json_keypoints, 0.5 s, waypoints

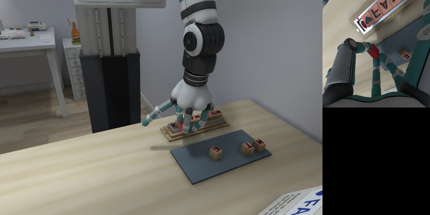R 547 181 84, -10 -2 -99, 98 17 -10, 21, tips 0 -30 147, 111 -36 130, 8 10 147, -7 10 147, -111 -36 130. Camera 995 -22 441, -82 23 -52, 25 97 4
{"arm": {"points": [559.0, 183.1, 203.7, 526.9, 177.0, 86.4, 567.0, 184.1, 82.2], "thumb": [0.0, -30.0, 146.6], "index": [111.2, -36.0, 129.5], "middle": [7.6, 10.3, 147.1], "ring": [-7.0, 10.4, 147.2], "little": [-111.2, -36.0, 129.5]}}

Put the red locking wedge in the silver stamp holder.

{"arm": {"points": [503.6, 178.0, 202.6, 470.6, 172.2, 86.6, 496.1, 176.4, 82.1], "thumb": [0.0, -24.9, 144.7], "index": [111.6, -35.9, 129.5], "middle": [5.5, 6.4, 145.0], "ring": [-4.5, 7.1, 145.2], "little": [-111.6, -35.9, 129.5]}}
